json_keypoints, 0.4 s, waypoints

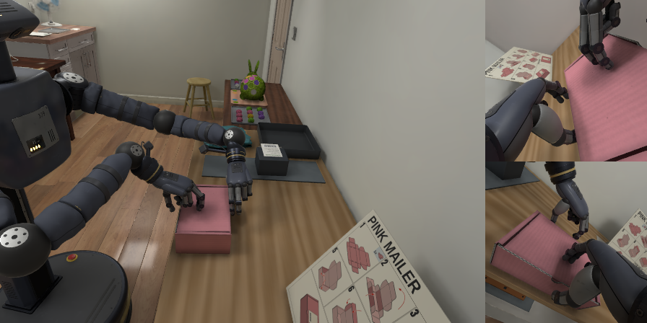R 552 -4 861, 17 3 -98, 96 22 17, 62, tips 15 9 124, 24 85 126, 6 88 126, -10 40 66, -22 39 59. L 692 58 846, 16 -23 -96, -23 94 -26, 60, tips 15 -9 124, 24 -84 125, 6 -84 125, -10 -40 66, -22 -39 60. Base. Camera 790 -673 1428, -10 86 -50, 98 17 8
{"right": {"points": [531.8, -8.5, 979.2, 512.7, -13.3, 853.9, 591.6, 4.6, 868.2], "thumb": [15.3, 9.1, 124.2], "index": [23.9, 84.8, 125.6], "middle": [6.3, 87.6, 125.8], "ring": [-9.7, 40.0, 65.9], "little": [-21.5, 39.4, 58.8]}, "left": {"points": [672.8, 84.9, 960.9, 683.0, 95.2, 835.2, 701.8, 19.9, 856.3], "thumb": [14.9, -9.0, 124.3], "index": [24.5, -84.3, 125.3], "middle": [6.1, -84.5, 125.3], "ring": [-10.1, -40.1, 66.2], "little": [-21.6, -39.0, 59.5]}, "base": [0.0, 0.0, 0.000]}

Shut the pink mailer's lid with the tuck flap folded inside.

{"right": {"points": [531.5, -8.9, 996.5, 513.8, -13.0, 871.4, 589.8, 4.0, 885.1], "thumb": [15.4, 9.1, 124.3], "index": [23.9, 84.7, 125.5], "middle": [6.3, 82.4, 125.4], "ring": [-9.7, 40.1, 66.1], "little": [-21.5, 39.2, 59.0]}, "left": {"points": [672.9, 85.0, 960.8, 683.2, 95.1, 835.1, 701.8, 20.1, 856.1], "thumb": [14.9, -8.9, 124.3], "index": [23.5, -84.3, 125.3], "middle": [6.1, -84.7, 125.3], "ring": [-10.0, -40.2, 65.4], "little": [-21.4, -39.0, 59.5]}}
